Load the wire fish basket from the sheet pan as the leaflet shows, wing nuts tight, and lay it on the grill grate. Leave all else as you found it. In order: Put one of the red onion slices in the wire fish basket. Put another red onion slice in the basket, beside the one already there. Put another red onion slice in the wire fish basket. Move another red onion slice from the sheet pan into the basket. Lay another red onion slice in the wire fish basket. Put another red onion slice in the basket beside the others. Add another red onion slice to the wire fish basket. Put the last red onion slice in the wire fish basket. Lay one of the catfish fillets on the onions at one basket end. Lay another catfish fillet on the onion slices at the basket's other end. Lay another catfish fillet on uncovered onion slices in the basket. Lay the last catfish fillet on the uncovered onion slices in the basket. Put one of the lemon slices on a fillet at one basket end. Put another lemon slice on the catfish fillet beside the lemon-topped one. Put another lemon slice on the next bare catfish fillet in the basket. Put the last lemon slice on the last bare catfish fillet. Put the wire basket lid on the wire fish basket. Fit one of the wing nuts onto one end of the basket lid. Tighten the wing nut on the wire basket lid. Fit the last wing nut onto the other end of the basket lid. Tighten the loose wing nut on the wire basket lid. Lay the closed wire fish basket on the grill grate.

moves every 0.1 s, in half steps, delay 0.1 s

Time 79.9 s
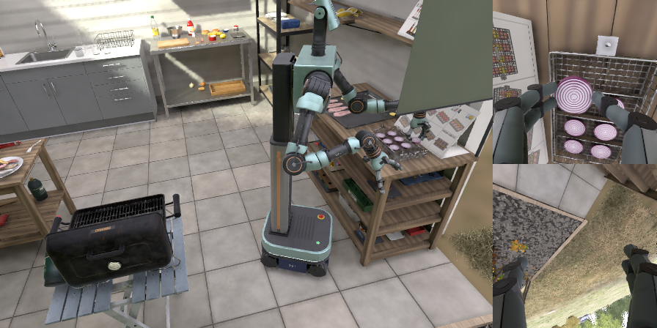C536 R647728524555582484567468567126t500425646i512574647m488574647e538701525 L725745632513599503403514478046t500532645i512469647m488468647e643697655

hold
hold
hold
L495510491
L490526483500502500500
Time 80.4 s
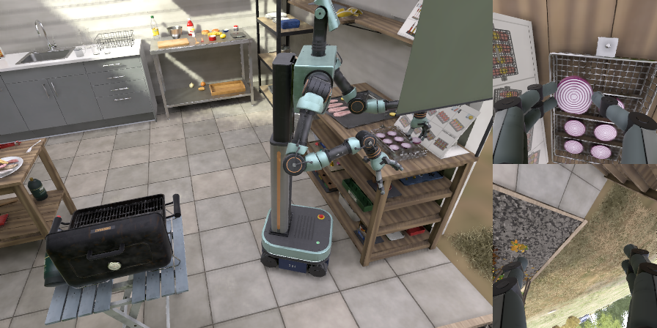C536 R647728524555582484567468567126t500425646i512574647m488574647e538701525 L726745631513599503403514478046t500532645i512469647m488468647e643697655

L491546481
L495556487500502500500
L500554496
L502546501
L503534503
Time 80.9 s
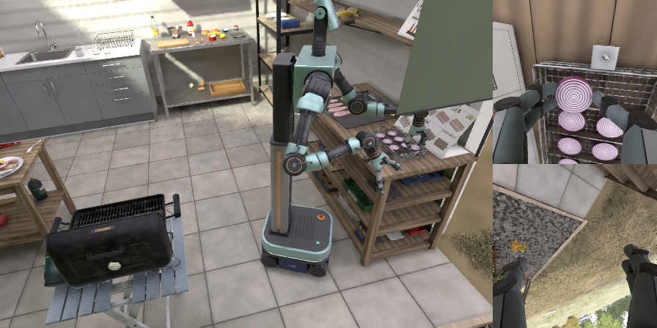C536 R647728523555582485567468567126t500425646i512574647m488574647e538701525 L725756628513599503403513479046t500532645i512469647m488468647e642697653

L501524503
hold
L499502502
hold
hold
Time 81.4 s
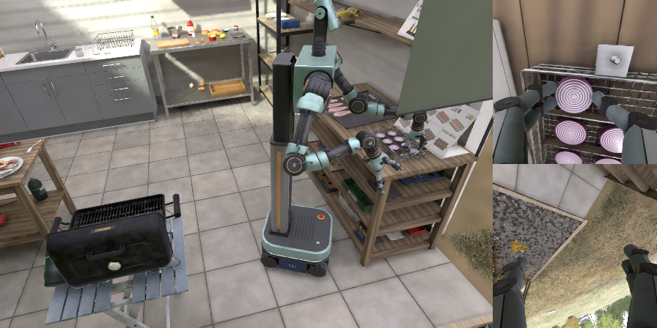C536 R647728524555582485567468567126t500425646i512574647m488574647e538701525 L725762628513599503403514479046t500532645i512469647m488468647e643696654

Lt500493499i500507499m500506499
Lt500498500i500502500m500502500
Lt500501500i500499500m500499500
Lt500502500i500498500m500498500
Lt500503500i500497500m500497500
Lt500503500i500497500m500497500
Lt500503500
Lt500503500m500499500
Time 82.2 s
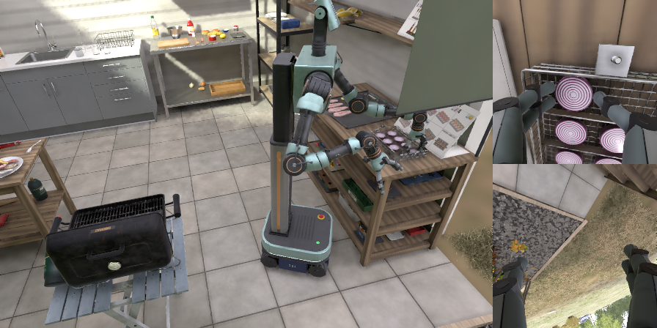C536 R647728524555582485567468567126t500425646i512574647m488574647e538701525 L725762628513599503403514479052t500534645i512465647m488465647e643696654

L497496501t500503500
L496482500
L496464500
L496440505
L494428513500504500500
L491442531500516504500
